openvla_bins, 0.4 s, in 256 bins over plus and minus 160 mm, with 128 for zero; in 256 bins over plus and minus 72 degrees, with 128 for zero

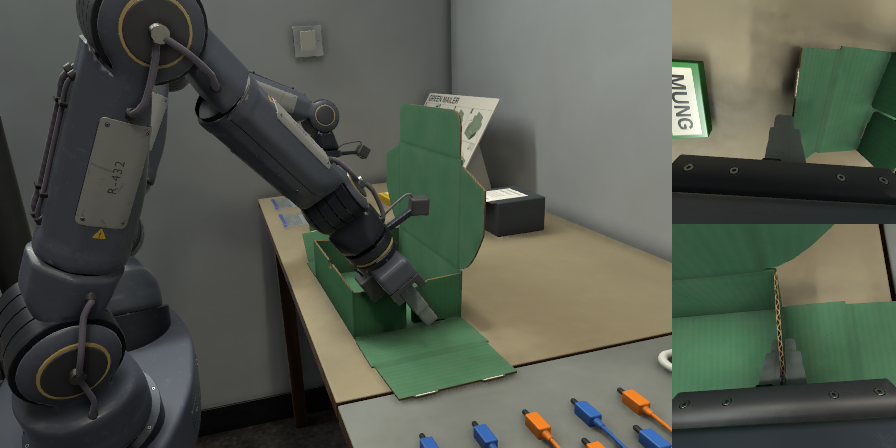R 129 130 758, 59 72 37, 26 26 -93, 3. L -4 -1 1112, 14 99 9, 24 5 -97, 0. Base. Camera 1173, -8 -95 -29

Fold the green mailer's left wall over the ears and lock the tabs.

128 128 128 128 128 128 0 131 125 110 99 132 121 0 128 128 128
